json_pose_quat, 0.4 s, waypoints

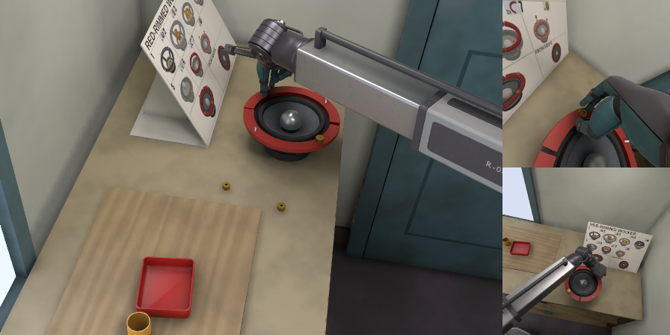R 761 -380 115, 0 1 -100, 12 -99 0, 23, tips 15 28 122, 24 67 123, 7 66 123, -8 31 78, -18 32 70. Base. Camera 383 818 1059, 23 -68 -70, -92 -37 7
{"arm": {"position": [0.761, -0.380, 0.115], "rotation": [0.003, -0.998, -0.059, -0.003], "gripper": 0.023, "thumb": [0.015, 0.028, 0.122], "index": [0.024, 0.067, 0.123], "middle": [0.007, 0.066, 0.123], "ring": [-0.008, 0.031, 0.078], "little": [-0.018, 0.032, 0.070]}, "base": [0.000, 0.000, 0.000]}

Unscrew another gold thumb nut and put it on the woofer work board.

{"arm": {"position": [0.762, -0.380, 0.114], "rotation": [-0.005, -0.973, 0.231, 0.003], "index": [0.024, 0.068, 0.123], "ring": [-0.008, 0.031, 0.077]}}
